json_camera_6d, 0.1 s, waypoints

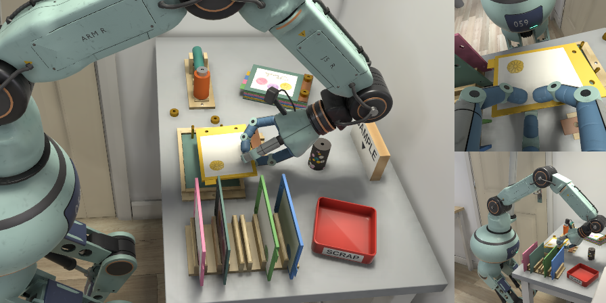R 33 10 956, -82 43 38, 32 -20 93, 6, tips 0 -13 132, 12 5 133, -5 4 150. Base. Camera 1558, 7 -69 -72
{"arm": {"position": [0.033, 0.010, 0.956], "rotation": [-0.474, -0.880, -0.030, 0.318, -0.202, 0.926], "gripper": 0.006, "thumb": [0.000, -0.013, 0.132], "index": [0.012, 0.005, 0.133], "middle": [-0.005, 0.004, 0.150]}, "base": [0.000, 0.000, 0.000]}

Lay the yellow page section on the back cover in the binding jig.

{"arm": {"position": [0.027, 0.006, 0.960], "rotation": [-0.467, -0.884, -0.032, 0.321, -0.203, 0.925], "gripper": 0.004, "thumb": [0.000, -0.012, 0.132], "index": [0.010, 0.006, 0.133], "middle": [0.005, -0.002, 0.145]}, "base": [-0.001, 0.000, 0.000]}
